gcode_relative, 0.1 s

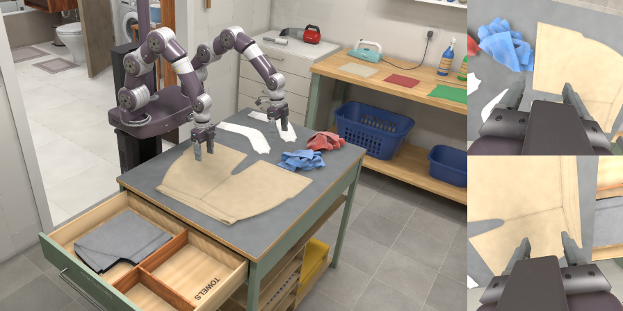R 409 -141 1017, 7 0 -100, -1 -100 0, 64. L 572 171 1052, 19 0 -98, -1 -100 -1, 76. Base. Camera 1351 -1251 1911, -50 69 -52, 80 60 4

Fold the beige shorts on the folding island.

T1 G91 G1 X16.8 Y-7.1 Z-4.4 A-0.5 B-0.6 C0.1 S61.0
T2 G91 G1 X12.8 Y1.3 Z-9.7 A0.2 B-1.2 C-0.2 S73.0
